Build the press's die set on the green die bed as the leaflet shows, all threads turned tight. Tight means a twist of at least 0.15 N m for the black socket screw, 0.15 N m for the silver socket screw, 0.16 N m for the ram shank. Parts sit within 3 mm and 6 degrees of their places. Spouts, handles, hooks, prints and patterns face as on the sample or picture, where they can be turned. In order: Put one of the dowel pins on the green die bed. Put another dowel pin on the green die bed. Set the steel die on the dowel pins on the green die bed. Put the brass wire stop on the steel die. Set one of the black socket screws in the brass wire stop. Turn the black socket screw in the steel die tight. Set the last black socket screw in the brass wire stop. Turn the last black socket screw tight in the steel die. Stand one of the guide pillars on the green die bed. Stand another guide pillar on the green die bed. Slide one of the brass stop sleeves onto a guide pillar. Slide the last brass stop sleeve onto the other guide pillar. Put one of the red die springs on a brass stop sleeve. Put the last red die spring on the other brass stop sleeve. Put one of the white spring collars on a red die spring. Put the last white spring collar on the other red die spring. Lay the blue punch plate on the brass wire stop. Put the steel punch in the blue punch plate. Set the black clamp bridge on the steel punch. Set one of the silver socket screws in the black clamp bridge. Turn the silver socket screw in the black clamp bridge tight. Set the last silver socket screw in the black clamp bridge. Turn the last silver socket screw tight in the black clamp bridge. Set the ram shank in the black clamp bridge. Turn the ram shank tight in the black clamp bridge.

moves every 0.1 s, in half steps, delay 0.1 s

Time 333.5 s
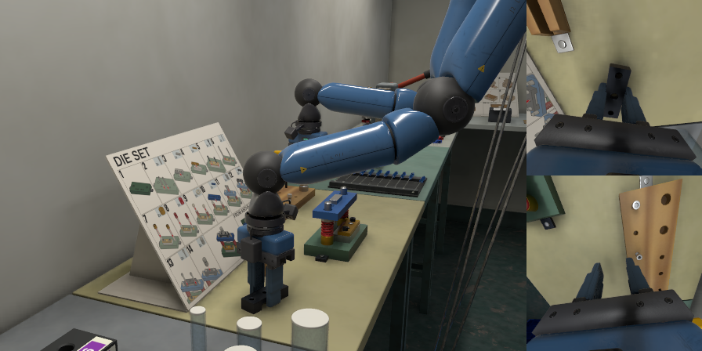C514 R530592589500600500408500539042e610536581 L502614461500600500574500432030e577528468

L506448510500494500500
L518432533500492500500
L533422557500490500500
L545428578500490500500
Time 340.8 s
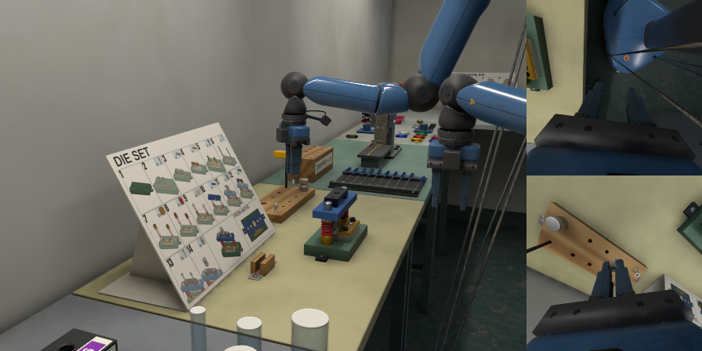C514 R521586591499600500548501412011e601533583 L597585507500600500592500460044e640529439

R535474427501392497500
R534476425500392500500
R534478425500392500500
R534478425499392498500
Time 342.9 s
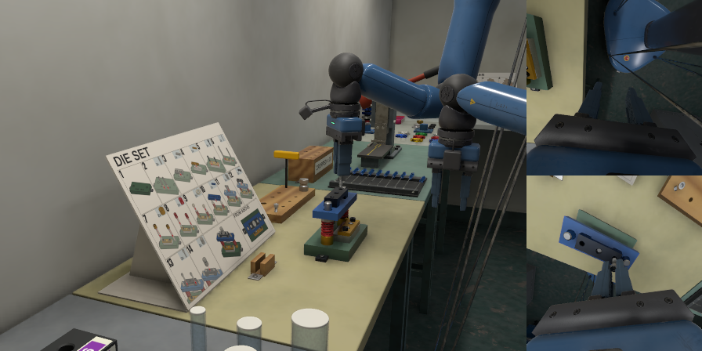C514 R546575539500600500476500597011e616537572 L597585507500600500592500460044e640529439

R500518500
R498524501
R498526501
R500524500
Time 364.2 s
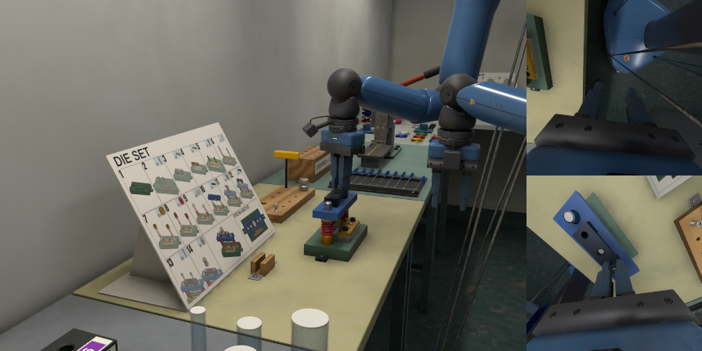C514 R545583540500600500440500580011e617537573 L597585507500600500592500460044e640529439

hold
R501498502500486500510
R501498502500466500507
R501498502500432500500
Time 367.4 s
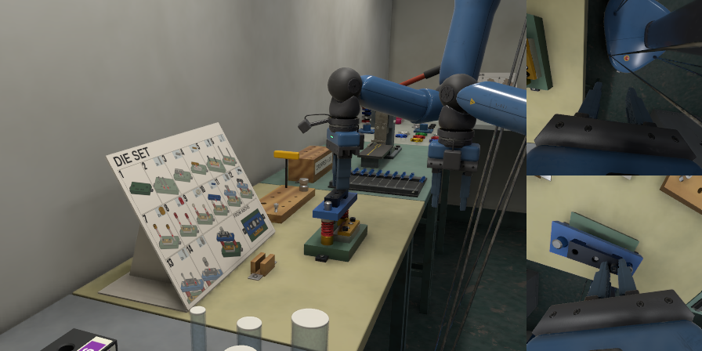C514 R545583540499600500482500598018e617537573 L597585507500600500592500460044e639529439

R500500500500596500500
R500500500500610500500
R500500500500612500500
R500500500500612500500
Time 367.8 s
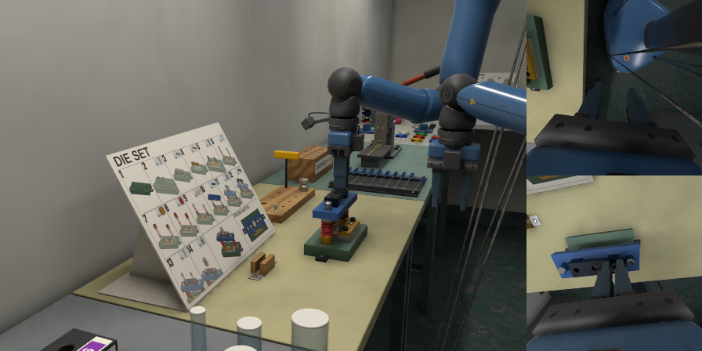C514 R545583540500600500544500590010e617537573 L597585507500600500592500460044e640529439

R500500500500610500500
R500500500500610500500
R500500500500612500500
R500500500500612500500
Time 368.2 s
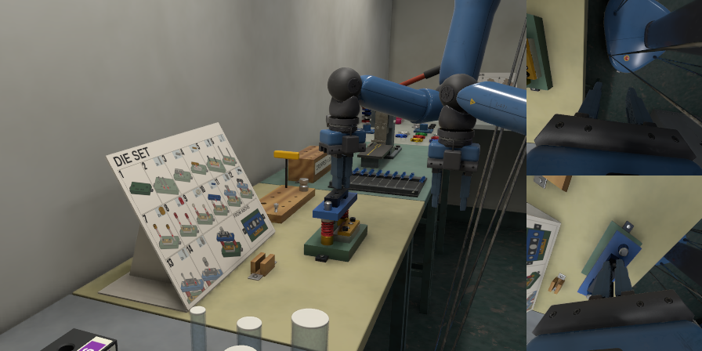C514 R545583540500600500596500526010e617537573 L597585507500600500592500460044e639529439

R500500500500612500500
R500500500500612500500
R500500500500610500500
R500500500500610500500
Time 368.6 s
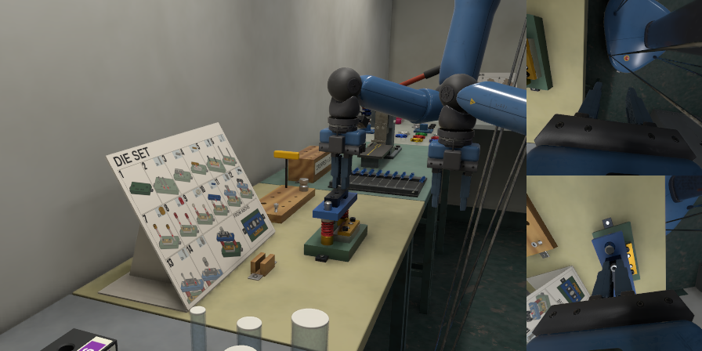C514 R545583540500600500583500444010e617537573 L597585507500600500592500460044e639529439

R500500500500612500500
R500500500500612500500
R500500500500610500500
R500500500500612500500
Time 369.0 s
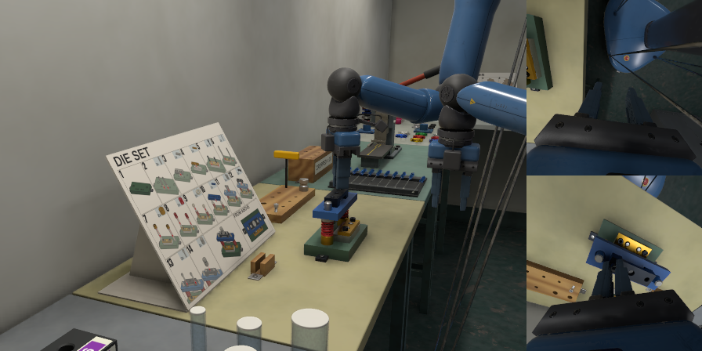C514 R545583540500600500512500401010e617537573 L597585507500600500592500460044e639529439

R500500500500612500500
R500500500500612500500
R500500500500610500500
R500500500500610500500
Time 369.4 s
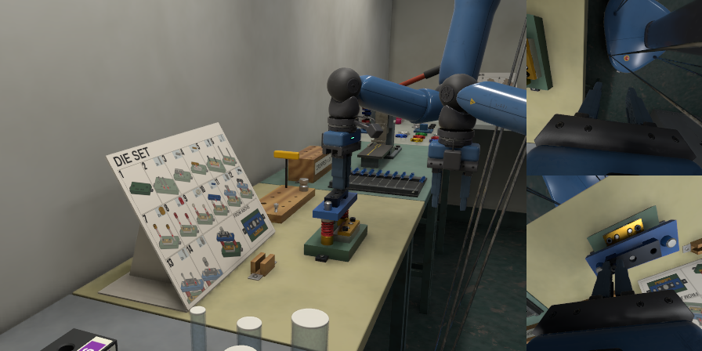C514 R545583540500600500433500426010e617537573 L597585507500600500592500460044e639529439

R500500500500604500500
R500500500500566500500
hold
R500500500501506502500
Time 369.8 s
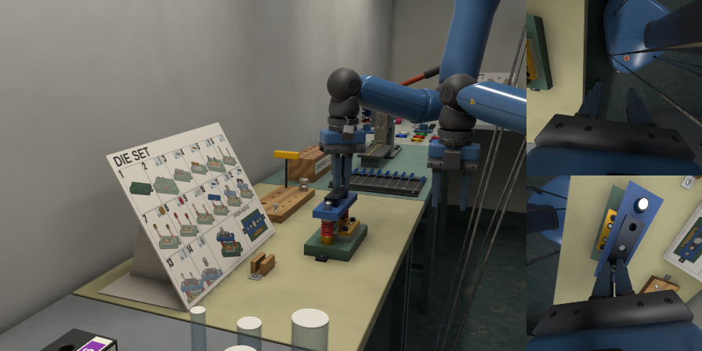C514 R545583540500600500401500485011e617537573 L597585507500600500592500460044e640529439

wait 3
R500500500500502500500
R500500500500502500511
hold
hold
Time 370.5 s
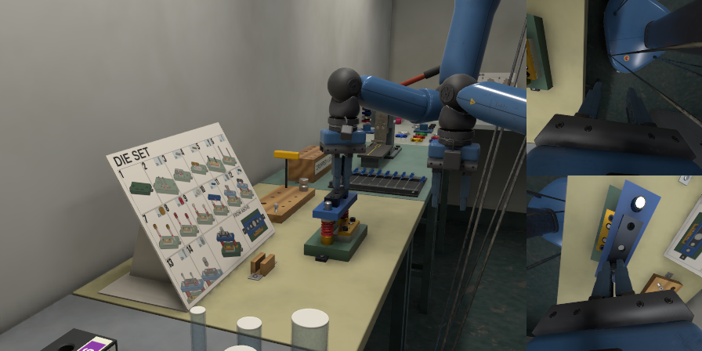C514 R546583540500600500401500487011e617537573 L597585507500600500592500460044e639529439

hold
hold
hold
R499486503500492500506
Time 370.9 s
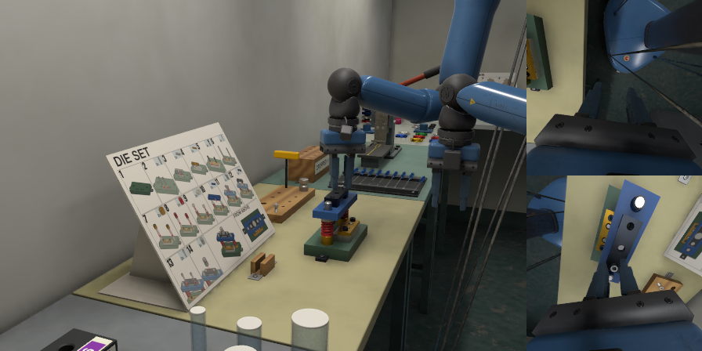C514 R545583540500600500401500488022e617537573 L597585507500600500592500460044e639529439

R496464505500476500500
R487460513500458500500
R472474527500444500500
R453496543500436500500
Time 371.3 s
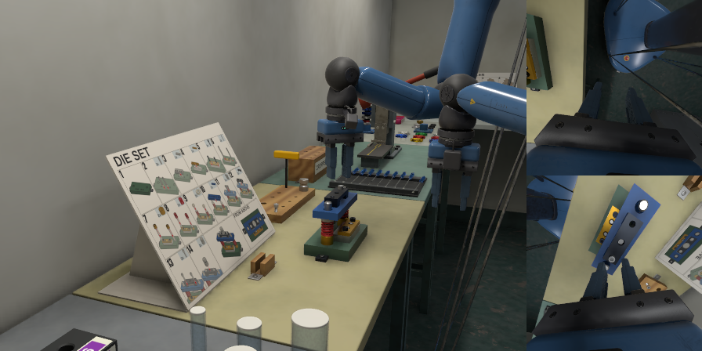C514 R543577542500600500406500465028e616537573 L597585507500600500592500460044e640529439

R439518558500436500500
R430534566500436500500
R427542568500434500500
R426542571501434502500
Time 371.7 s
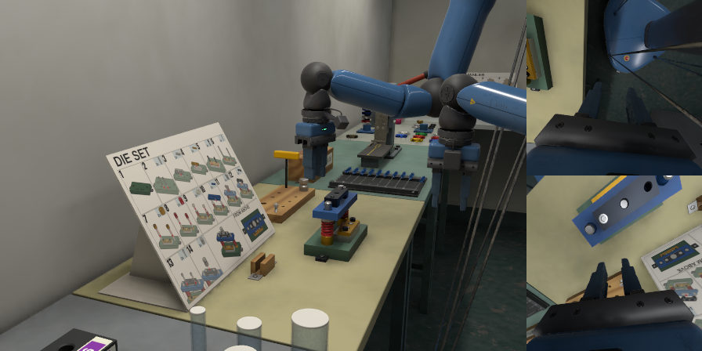C514 R529582555500600499435500424028e608535573 L597585507500600500592500460044e640529439

R426542571501434502500
R430546566501434502500
R439548558501434502500
R456546543501440502500
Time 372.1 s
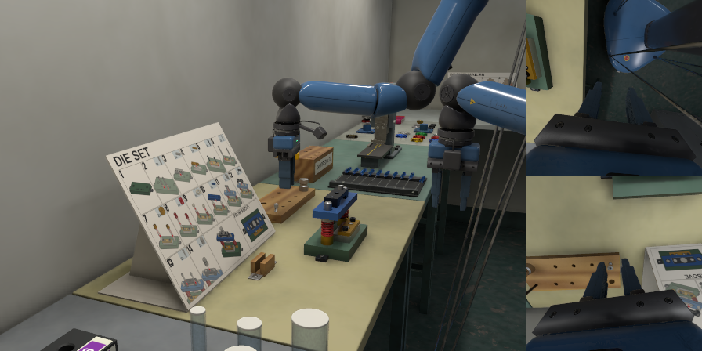C514 R514592570500600499480500402028e595531576 L597585507500600500592500460044e640529439

R476542522501452502500
R491528508501468502500
R498510501501486502500
hold
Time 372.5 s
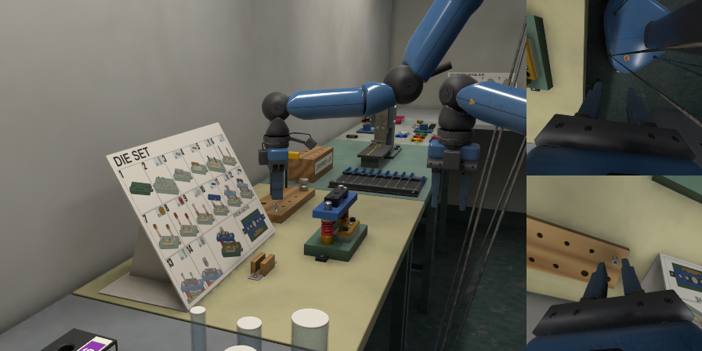C514 R509600575500600500511500401028e588527578 L597585507500600500592500460044e639529439

R501500497500500500500
hold
R500500500
hold
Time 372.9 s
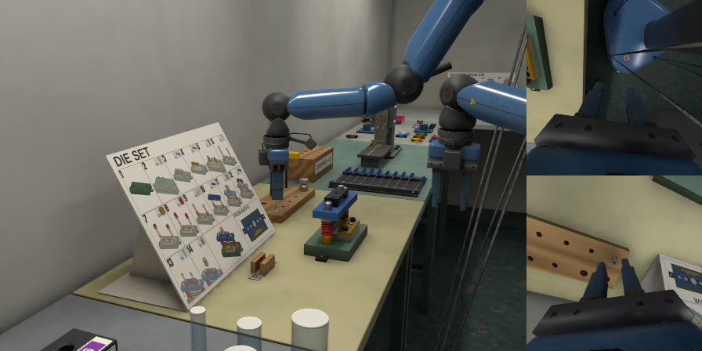C514 R509600574500600500512500401028e588527578 L597585507500600500592500460044e640529439

hold
R500500500
hold
R500500500
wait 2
R500514500
R500526500
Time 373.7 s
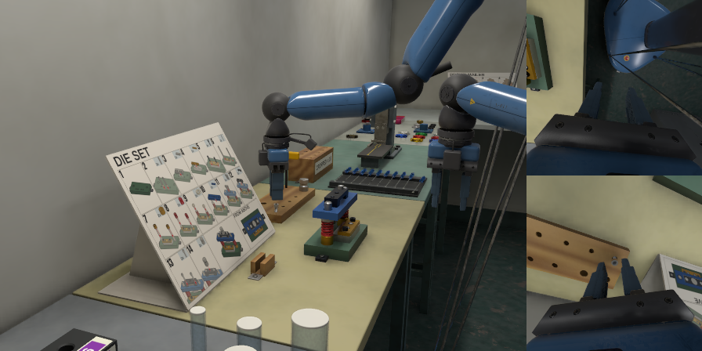C514 R509600575500600500511500401028e588527578 L597585507500600500592500460044e639529439

R500526500
R500520500500500500472
R502512499
hold
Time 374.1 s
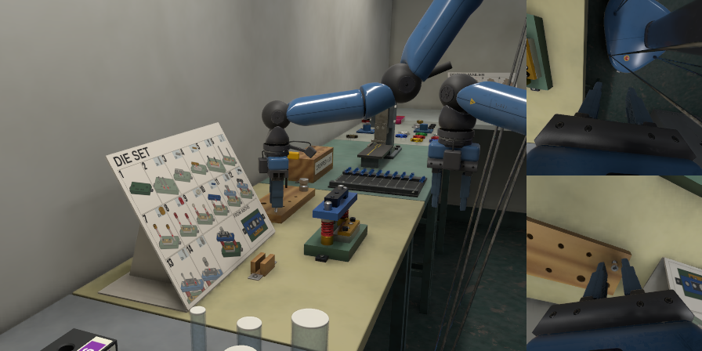C514 R509605575500600500511500401028e586526578 L597585507500600500592500460044e639529439

hold
R500498500
hold
R500496500
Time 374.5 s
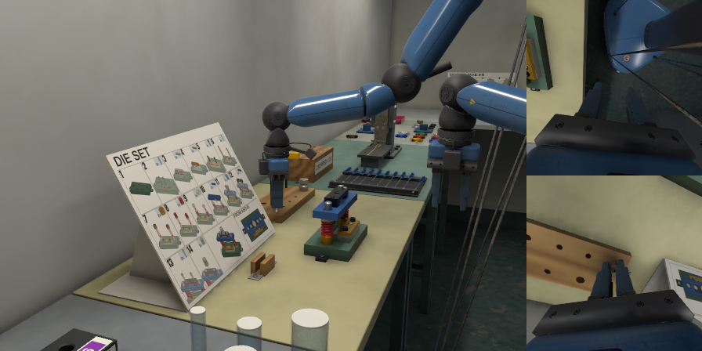C514 R509606574500600500511500401012e586526578 L597585507500600500592500460044e640529439

R498482501
R500464500500494500500
R502446496500462500500
R506436491500428500500
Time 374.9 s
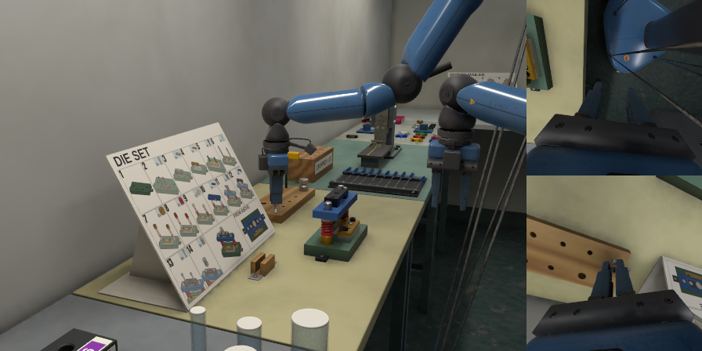C514 R509602575500600500513500401012e587527578 L597585507500600500592500460044e640529439

R513432478500408500500
R522436463502400499500
R530448449502398499500
R536462440499400498500
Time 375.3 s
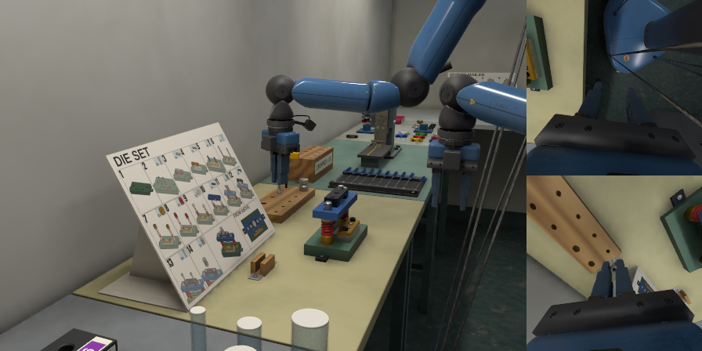C514 R512587570499600500571501430012e592529576 L597585507500600500592500460044e640529439

R539472434499398498500
R540476431500398500500
R539478434500398500500
R539478434500398500500
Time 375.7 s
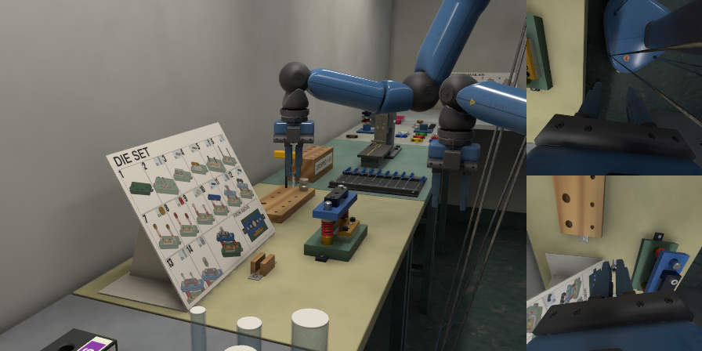C514 R520580555500600500600500500012e598532572 L597585507500600500592500460044e640530439

R541478433499398498500
R541478433499400498500
R541478433500400500500
R538480432500398500500
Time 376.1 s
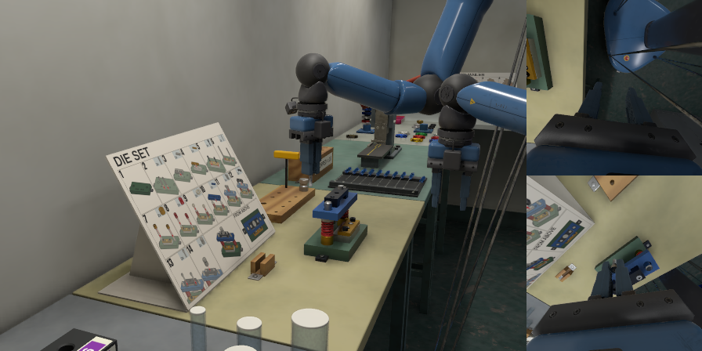C514 R529575540500600500571500571012e602533568 L597585507500600500592500460044e640529439

R538486435499398498500
R533496442499400498500
R524510462500410500500
R512520481500428500500
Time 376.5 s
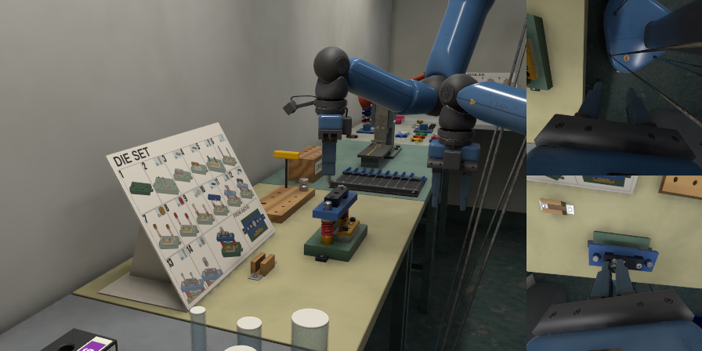C514 R537572526500600500500500600012e605533564 L597585507500600500592500460044e640530439

R503516493500458500500
hold
hold
hold
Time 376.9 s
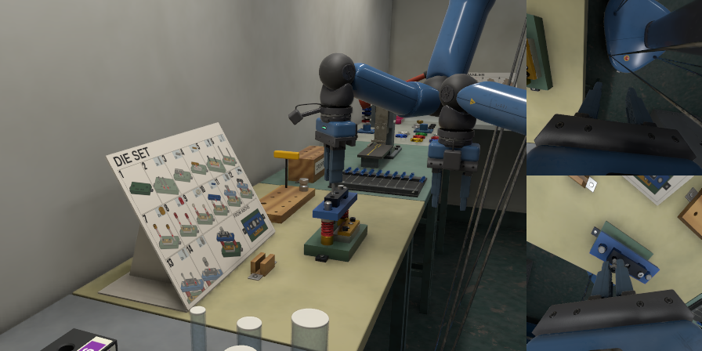C514 R539575524500600501465499594012e606533564 L597585507500600500592500460044e639529439

R499500498
R499502498
R497502499
R498504501
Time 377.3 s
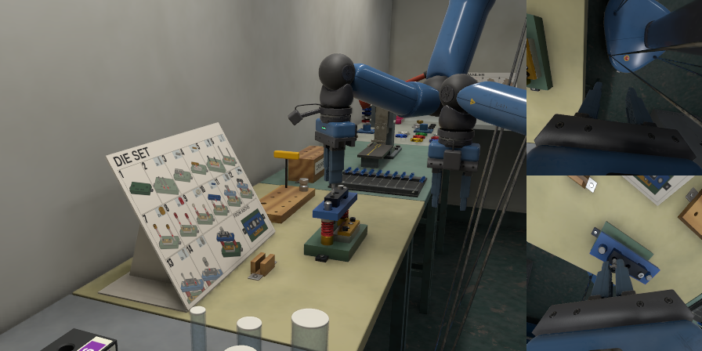C514 R539575523500600501466499594012e606533564 L597585507500600500592500460044e640529439

R500510500
R500520500
R500530500
R500536500
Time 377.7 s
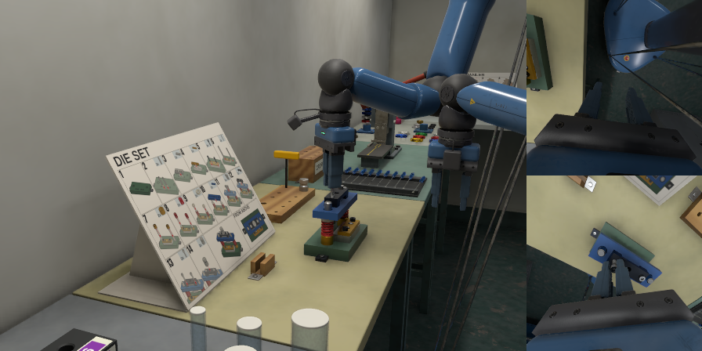C514 R538579523500600501466499594012e606533564 L597585507500600500592500460044e640529439

R501524502
hold
hold
R500502500500546500500
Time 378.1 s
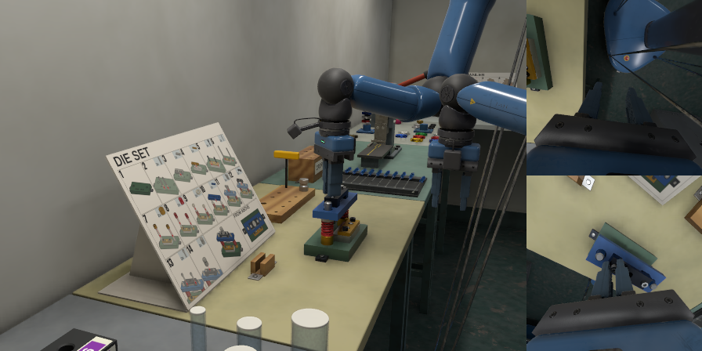C514 R538583524500600500466500594012e606533564 L597585507500600500592500460044e639529439

R500502500498592501500
R500502500498608501500
R500502500500610500500
R500502500499610498500
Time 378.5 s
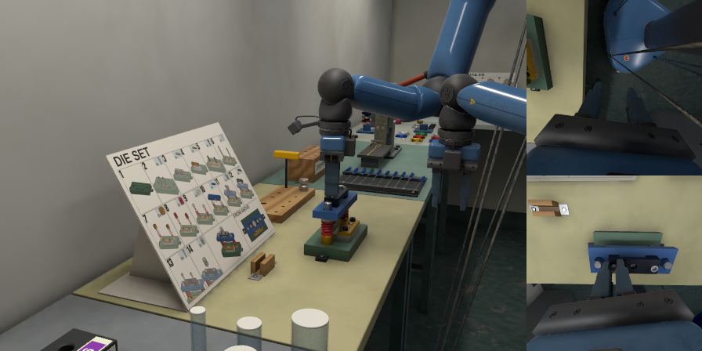C514 R538583524500600500530500595012e606534565 L597585507500600500592500460044e639529439

R502502499500612500500
R501502497500612500500
R499502498498610501500
R499502498500610500500
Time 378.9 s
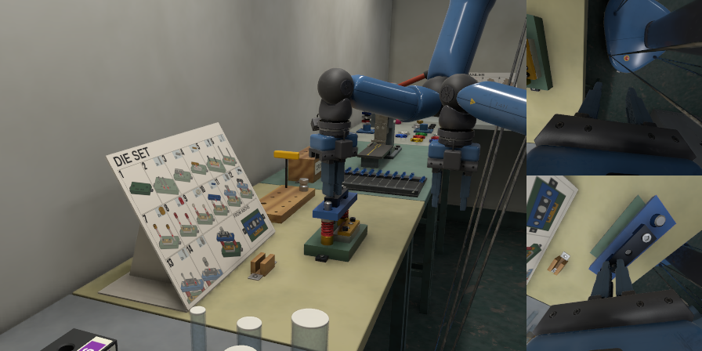C514 R538583524500600500591500541012e606533565 L597585507500600500592500460044e640529439

R499502498500612500500
R499502498498612501500
R499502498498610501500
R498502497500610500500
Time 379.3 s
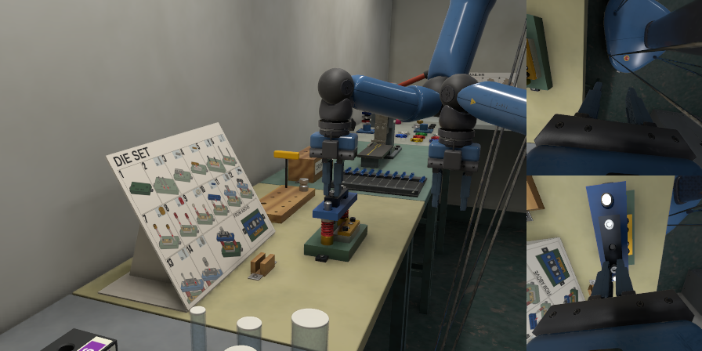C514 R539583524500600500591500459012e606534565 L597585507500600500592500460044e640529439

R498502497500610500500
R497502499498610501500
R497502499498610501500
R497502499500612500500
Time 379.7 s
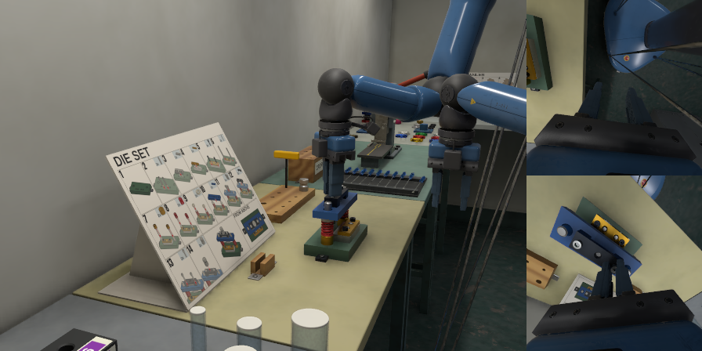C514 R539583524500600500530500405012e606534565 L597585507500600500592500460044e640529439

R497502499500612500500
R497502499500612500500
R497500499500612500500
R497500499501610502500
